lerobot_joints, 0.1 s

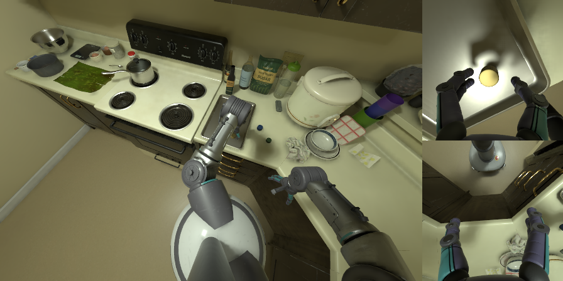R joints 140 -6 53 97 -33 -57 -23, 273 41 224, 0 0 -100, 0 100 0, 83, tips 0 -50 96, 8 49 97, -8 49 97. L joints 116 31 -21 87 24 -22 38, 313 404 35, 10 1 -99, 10 -100 0, 48, tips 0 30 96, 8 -30 97, -8 -29 97. Torso joints 458. Camera 6 60 765, 19 44 -88, 92 -40 0
{"right_j1.pos": 140.2, "right_j2.pos": -6.4, "right_j3.pos": 53.3, "right_j4.pos": 96.7, "right_j5.pos": -33.2, "right_j6.pos": -57.5, "right_j7.pos": -22.8, "right_grip.pos": 100, "right_thumb_x.pos": 0.0, "right_thumb_y.pos": -49.8, "right_thumb_z.pos": 96.1, "right_index_x.pos": 7.6, "right_index_y.pos": 49.0, "right_index_z.pos": 96.9, "right_middle_x.pos": -7.6, "right_middle_y.pos": 49.0, "right_middle_z.pos": 96.9, "left_j1.pos": 116.4, "left_j2.pos": 30.8, "left_j3.pos": -20.9, "left_j4.pos": 86.9, "left_j5.pos": 24.0, "left_j6.pos": -22.2, "left_j7.pos": 37.8, "left_grip.pos": 58, "left_thumb_x.pos": 0.0, "left_thumb_y.pos": 30.3, "left_thumb_z.pos": 95.9, "left_index_x.pos": 7.6, "left_index_y.pos": -29.5, "left_index_z.pos": 96.8, "left_middle_x.pos": -7.6, "left_middle_y.pos": -29.2, "left_middle_z.pos": 96.8, "t1.pos": 457.8}

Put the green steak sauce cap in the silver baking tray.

{"right_j1.pos": 140.2, "right_j2.pos": -6.4, "right_j3.pos": 53.3, "right_j4.pos": 96.6, "right_j5.pos": -33.2, "right_j6.pos": -57.5, "right_j7.pos": -22.8, "right_grip.pos": 100, "right_thumb_x.pos": 0.0, "right_thumb_y.pos": -49.8, "right_thumb_z.pos": 96.1, "right_index_x.pos": 7.6, "right_index_y.pos": 49.0, "right_index_z.pos": 96.9, "right_middle_x.pos": -7.6, "right_middle_y.pos": 49.0, "right_middle_z.pos": 96.9, "left_j1.pos": 120.6, "left_j2.pos": 25.7, "left_j3.pos": -21.7, "left_j4.pos": 88.3, "left_j5.pos": 25.3, "left_j6.pos": -23.8, "left_j7.pos": 41.3, "left_grip.pos": 60, "left_thumb_x.pos": 0.0, "left_thumb_y.pos": 30.8, "left_thumb_z.pos": 95.9, "left_index_x.pos": 7.6, "left_index_y.pos": -30.6, "left_index_z.pos": 96.7, "left_middle_x.pos": -7.6, "left_middle_y.pos": -29.8, "left_middle_z.pos": 96.7, "t1.pos": 457.9}
